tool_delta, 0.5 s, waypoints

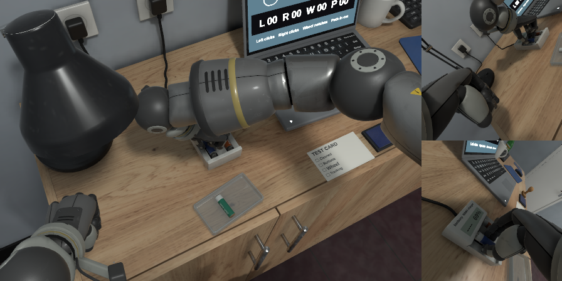R 9 645 391, 1 100 -2, 91 0 41, 12, tips 12 26 104, 20 51 106, 5 52 105, -9 35 47, -18 35 43. L -167 558 184, -1 99 10, 7 10 -99, 0, tips 18 -37 67, 15 -40 105, 5 -37 63, -9 -34 56, -19 -33 50. Camera 684, 2 85 52, 100 -2 0

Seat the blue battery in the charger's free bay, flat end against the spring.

R498498483500502493497t500502500i500500500m500500500r500499507l501498505 L500500500t500500500i500501500m500500500r500500500l500500500
